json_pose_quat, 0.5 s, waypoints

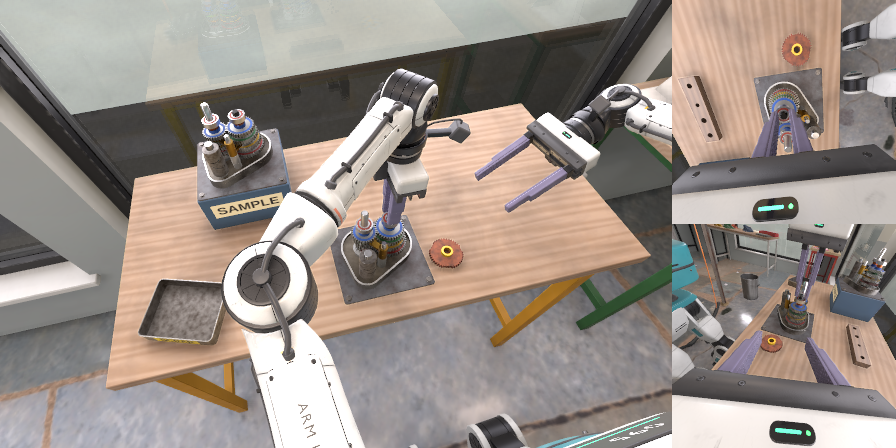R 545 -169 136, -14 89 -44, 99 16 1, 81. L 554 49 137, 1 0 -100, -100 5 -1, 20. Base. Camera 198 235 684, 55 -12 -83, -27 -96 -5
{"right": {"position": [0.545, -0.169, 0.136], "rotation": [0.401, -0.549, -0.647, -0.347], "gripper": 0.081}, "left": {"position": [0.554, 0.049, 0.137], "rotation": [0.003, -0.687, 0.726, -0.002], "gripper": 0.020}, "base": [0.000, 0.000, 0.000]}

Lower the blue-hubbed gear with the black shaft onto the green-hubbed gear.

{"right": {"rotation": [0.401, -0.549, -0.646, -0.347]}, "left": {"position": [0.554, 0.050, 0.127]}}
